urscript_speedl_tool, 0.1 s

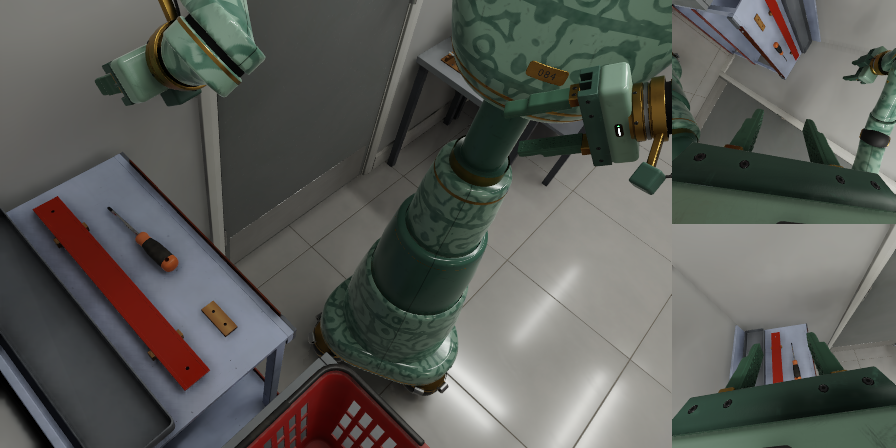R -187 454 520, -58 64 50, 65 -1 76, 62. L 293 428 466, -74 60 29, -59 -79 13, 56. Base. Camera 1838, 12 81 57, 99 -14 0

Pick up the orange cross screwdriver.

speedl(in_tool([-0.016, 0.000, 0.015, 0.00, 0.00, 0.00]), a=5) # right
rq_move(111) # right
speedl(in_tool([0.004, -0.023, 0.019, 0.00, 0.00, 0.00]), a=5) # left
rq_move(125) # left
set_base([0.000, 0.000, 0.00])
